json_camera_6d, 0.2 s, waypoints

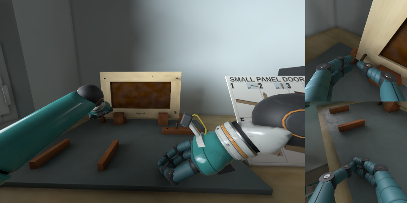R 31 160 248, -68 58 45, 43 -18 89, 0, tips 0 -6 144, 12 2 146, -12 2 143. L -258 61 523, -29 33 90, 90 -22 37, 7, tips 0 10 143, 12 -15 147, -12 -15 147. Base. Head 3 10. Camera 237, 0 -98 -18
{"right": {"position": [0.031, 0.160, 0.248], "rotation": [-0.593, -0.796, 0.125, 0.427, -0.179, 0.886], "gripper": 0.000, "thumb": [0.000, -0.006, 0.144], "index": [0.012, 0.002, 0.146], "middle": [-0.012, 0.002, 0.143]}, "left": {"position": [-0.258, 0.061, 0.523], "rotation": [-0.319, -0.918, 0.235, 0.902, -0.218, 0.373], "gripper": 0.007, "thumb": [0.000, 0.010, 0.143], "index": [0.012, -0.015, 0.147], "middle": [-0.012, -0.015, 0.147]}, "base": [0.000, 0.000, 0.000], "head": [0.049, 0.180]}

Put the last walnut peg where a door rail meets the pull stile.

{"right": {"position": [0.031, 0.177, 0.249], "rotation": [-0.605, -0.782, 0.149, 0.427, -0.161, 0.890], "gripper": 0.000, "thumb": [0.000, -0.006, 0.144], "index": [0.012, 0.002, 0.146], "middle": [-0.012, 0.004, 0.146]}, "left": {"position": [-0.259, 0.061, 0.533], "rotation": [-0.319, -0.919, 0.232, 0.901, -0.219, 0.374], "gripper": 0.036, "thumb": [0.000, 0.039, 0.150], "index": [0.012, -0.015, 0.146], "middle": [-0.012, -0.014, 0.147]}, "base": [0.000, 0.000, 0.000], "head": [0.047, 0.180]}
